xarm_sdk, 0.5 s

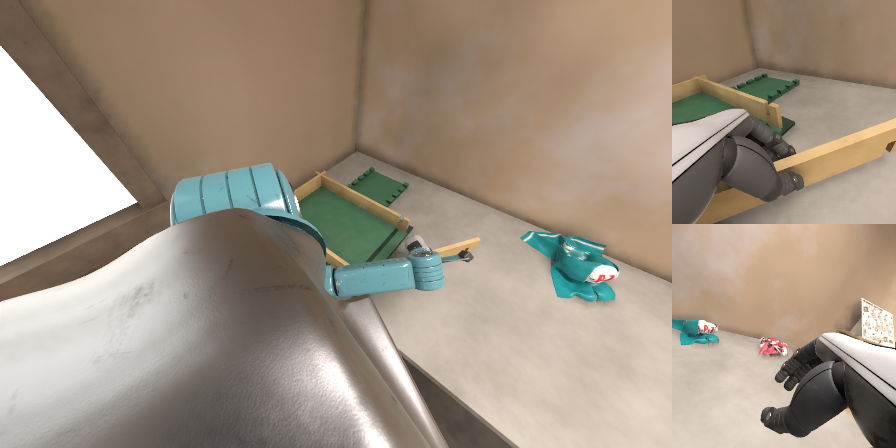R 491 -270 155, 39 40 -83, 92 -9 39, 34, tips 15 22 124, 21 71 125, 4 71 125. L 469 332 48, 56 -2 -83, -4 -100 0, 6, tips 16 -33 125, 26 -53 126, 5 -56 124. Base. Head 69 48. Camera 82 74 607, 24 63 -74, 93 -36 0
right.set_servo_cartesian([490.8, -270.3, 154.6, 155.0, -23.8, 95.0])
right.set_gripper_position(300)
right.move_thumb(15.1, 22.2, 124.0)
right.move_index(21.1, 71.1, 125.2)
right.move_middle(4.2, 71.0, 124.8)
left.set_servo_cartesian([468.7, 332.0, 48.3, -180.0, -34.3, -2.4])
left.set_gripper_position(56)
left.move_thumb(16.2, -32.9, 125.0)
left.move_index(25.9, -52.9, 125.8)
left.move_middle(4.6, -55.5, 124.4)
base.move(0.0, 0.0, 0.0)
head.move(68.8, 47.6)

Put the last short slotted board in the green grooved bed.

right.set_servo_cartesian([490.7, -270.4, 154.6, 155.0, -23.8, 95.0])
right.set_gripper_position(302)
right.move_thumb(15.2, 21.9, 124.0)
right.move_index(21.0, 70.9, 125.1)
right.move_middle(4.2, 71.2, 124.9)
left.set_servo_cartesian([454.9, 342.8, 111.5, -180.0, -34.3, 2.4])
left.set_gripper_position(0)
left.move_thumb(19.7, -62.4, 112.7)
left.move_index(18.9, -34.0, 116.9)
left.move_middle(4.2, -48.8, 120.9)
